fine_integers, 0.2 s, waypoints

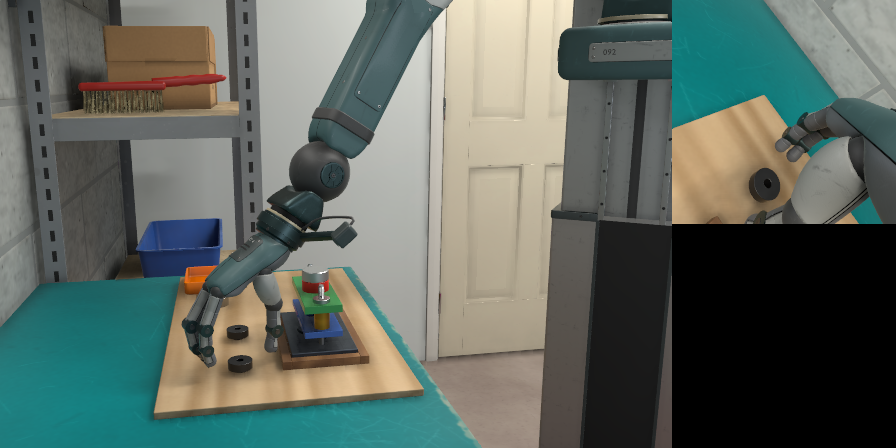R 627 -365 39, 2 -1 -100, 83 -56 2, 64, tips 15 7 124, 24 86 125, 7 86 125. Base. Camera 1235 104 350, -86 -47 -21, -48 88 -1
62675,-36492,3882,27540,14662,152,6415,1475,701,12428,2404,8596,12545,673,8636,12533,0,0,0

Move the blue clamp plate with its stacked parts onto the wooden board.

62584,-36466,8178,27547,14669,148,6401,1484,776,12433,2403,8541,12545,666,8605,12524,-3,0,-1
